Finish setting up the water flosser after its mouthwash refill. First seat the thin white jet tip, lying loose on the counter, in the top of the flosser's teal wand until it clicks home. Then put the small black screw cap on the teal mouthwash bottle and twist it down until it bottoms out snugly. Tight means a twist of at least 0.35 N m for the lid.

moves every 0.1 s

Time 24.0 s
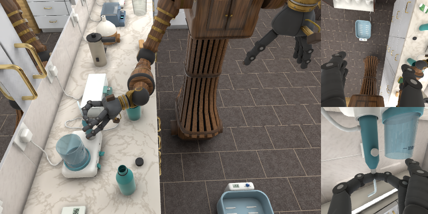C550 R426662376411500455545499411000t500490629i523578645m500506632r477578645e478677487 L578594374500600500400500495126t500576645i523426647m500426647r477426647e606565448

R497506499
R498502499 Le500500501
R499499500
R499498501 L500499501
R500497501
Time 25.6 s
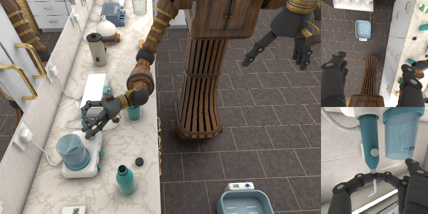C550 R425662376411501455545500411000t500490629i523578645m500506632r477578645e478677487 L577595373500600500400500495126t500576645i523426647m500426647r477426647e605566448

Rt500515489m500475480
Rt500507499i500503498m500482490r500503499
R500501501t500488515i500512494m500505512r500511494 L500499501
Rt500455520i500514492m500545519r500514492
R500502499t500437513i500518489m500564514r500517489 Le500496503
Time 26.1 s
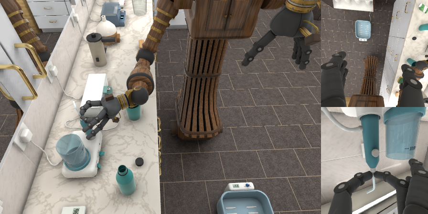C550 R425662377411501455545500411014t500481642i523587641m500512643r477586641e478677487 L576594373500600500400500495126t500576645i523426647m500426647r477426647e605567447

Rt500446504i500513491m500560504r500513491
R501499499t500465496i500511491m500535496r500510493
Rm500515496r500507495
Rm500506498
Rt500496499i500502498
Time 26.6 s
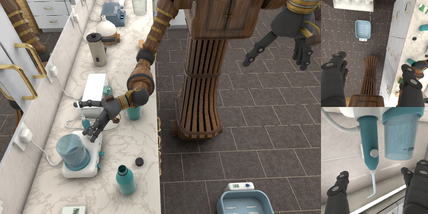C550 R425662376411501455545500411126t500426646i523599633m500573647r477602630e478677486 L577594372500600500400500495126t500576645i523426647m500426647r477426647e606566447

R501500503t500502499i500504497m500497499 L498500501
R512500508497501498500t500511500m500489500
R524500512493502495500m500488500
R527500512484504487500t500510499m500489500
R525500510475506480500t500508499m500489500
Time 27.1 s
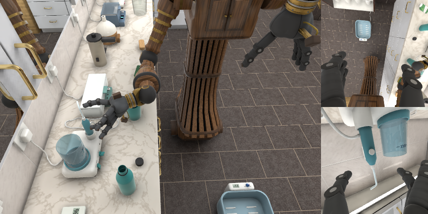C550 R434663379410505457542484411108t500436646i523602630m500561647r477601631e483680488 L577595372500600500400500495126t500576645i523426647m500426647r477426647e606566448

R520503505470507476500t500507499m500489499 L501499501
R516508498468508474500t500506500m500489500 L499500500
R516512491467507473500t500506500m500489500
R520515488467506473500t500507500m500488500
R524517485467506473500t500508500m500488500
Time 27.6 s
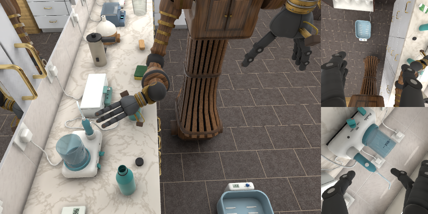C550 R445669378412526460506422438083t500444645i523602629m500545647r477601631e492681483 L576595372500600500400500495126t500576645i523426647m500426647r477426647e605565448

R527519484468506473500t500509500m500488500 L501499501
R528519483469507473500t500509500m500495500
R527520484469509473500t500509500m500495500
R526521485470511472500t500509500m500496500
R525519487471512472500t500509500
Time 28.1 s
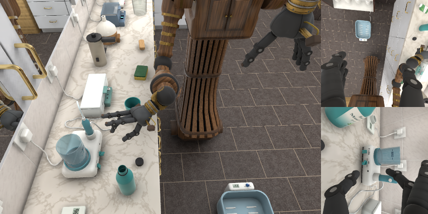C550 R459679369422542453458410489063t500454645i523602629m500535647r477601631e502681478 L577595372500600500400500495126t500576645i523426647m500426647r477426647e605565448

R522516489472513471500t500510500
R522514489472514470500t500502499i500499500m500495499r500501499 L500498502
R524512486474515470500t500505499i500497503m500490498r500499501 L501499500
R525512483476515470500t500501500i500501499m500499500r500502498 L502501498
R522513485479513474500t500506499i500500501m500496499r500501499
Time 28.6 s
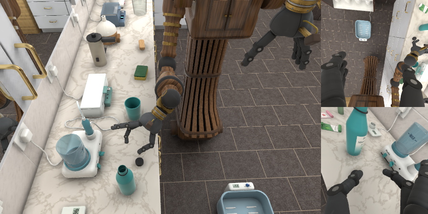C550 R473689361439557446421461548045t500463645i523602630m500526646r477600631e507680475 L577595372500600500400500495126t500576645i523426647m500426647r477426647e605565448

R518514490483511478500t500503500i500501499m500506501r500502498
R512516494488508484500r500503497
R506517497493505490500 L499499502
R503512499
R500504500
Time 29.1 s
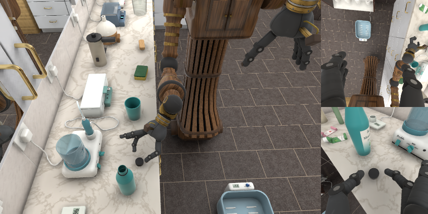C550 R480697357447562442423493563048t500466645i523602629m500532647r477600631e509680475 L577595372500600500400500495126t500576645i523426647m500426647r477426647e605565448

R500500501
R500498502500500500500 L500499502
hold
R498500501
hold
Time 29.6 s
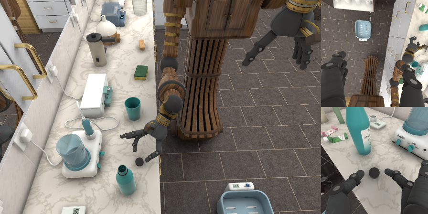C550 R480697357447562442423493563048t500466645i523603629m500532647r477600631e509681475 L577594373500600500400500495126t500576645i523426647m500426647r477426647e606566448

hold
hold
hold
hold
R503499500
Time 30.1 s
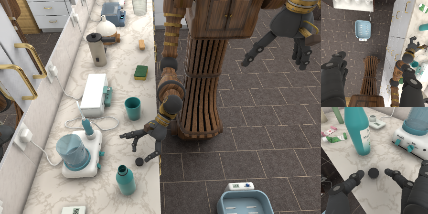C550 R479697358447562442423493563048t500466645i523603629m500532647r477600631e508681475 L577595373500600500400500496126t500576645i523426647m500426647r477426647e605566448

hold
hold
hold
hold
R498504499
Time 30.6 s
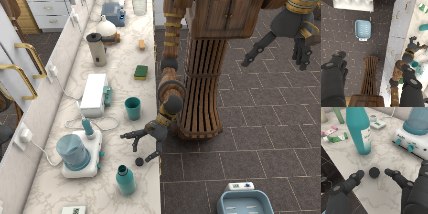C550 R480697357447562442423493563048t500466645i523603629m500532647r477600631e509681475 L577595372500600500400500495126t500576645i523426647m500426647r477426647e605565448

R497509497
R497512496
R497512496
R497511497
R498509498
